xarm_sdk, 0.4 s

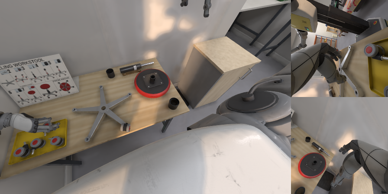R 507 -415 1250, 0 0 -100, 100 0 0, 104, tips 9 -10 133, 26 112 135, 7 113 135, -11 43 72. L 520 358 828, 28 -55 -79, 80 59 -13, 64, tips 12 -11 134, 26 -90 135, 7 -91 136, -11 -44 71. Base. Head -25 57. Camera 118 -29 1412, 49 -23 -84, -42 -91 0
right.set_servo_cartesian([506.9, -415.4, 1249.6, -179.9, 0.0, 90.0])
right.set_gripper_position(850)
right.move_thumb(8.7, -10.1, 133.0)
right.move_index(25.8, 112.2, 135.0)
right.move_middle(6.5, 112.7, 135.3)
right.move_ring(-11.2, 43.2, 71.7)
left.set_servo_cartesian([519.7, 358.3, 828.0, -170.8, 37.2, 132.1])
left.set_gripper_position(521)
left.move_thumb(12.1, -10.8, 133.8)
left.move_index(25.9, -90.4, 135.2)
left.move_middle(6.9, -90.7, 135.6)
left.move_ring(-10.9, -43.6, 71.1)
base.move(0.0, 0.0, 0.0)
head.move(-24.7, 57.2)

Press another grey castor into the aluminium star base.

right.set_servo_cartesian([506.9, -415.6, 1249.5, -179.8, -0.1, 90.0])
right.move_thumb(8.8, -9.9, 133.1)
right.move_index(25.9, 112.2, 134.9)
right.move_ring(-11.9, 42.8, 71.6)
left.set_servo_cartesian([555.4, 413.4, 820.4, -174.5, 19.4, 129.9])
left.set_gripper_position(520)
left.move_thumb(11.9, -10.9, 133.8)
left.move_index(25.9, -91.3, 135.5)
left.move_middle(6.9, -90.5, 135.6)
left.move_ring(-10.9, -43.7, 71.2)
base.move(0.0, 0.1, 0.0)
